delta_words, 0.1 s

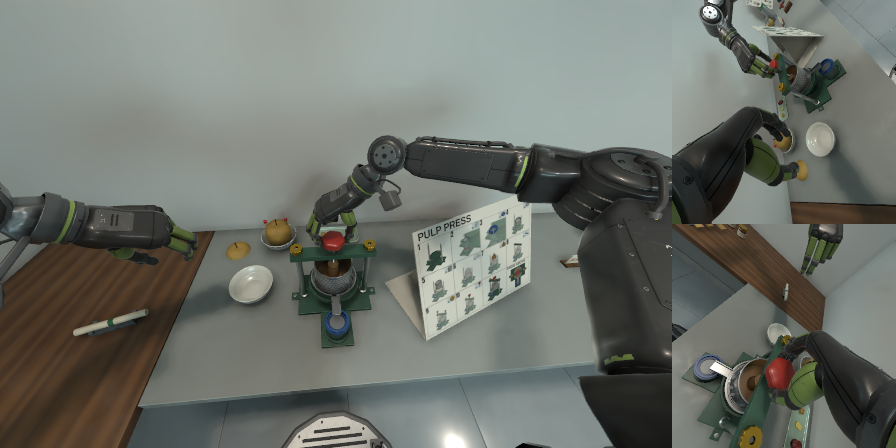R -6 379 356, 1 100 -1, -100 1 -8, 44, tips 15 16 124, 24 75 125, 7 76 125, -10 40 58, -21 39 53. L -313 332 269, -12 94 32, -94 0 -33, 42, tips 16 -18 124, 24 -75 125, 7 -75 125, -10 -40 66, -22 -39 60. Base. Camera 624, 0 68 73, 100 0 0

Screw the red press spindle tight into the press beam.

R right 1 away 1 cw 19 close 15t501518497i498491499m500490497r500501499l500501499 L right 0 open 1t501501500i500500500m499499500r500500499l500500500 B500500500
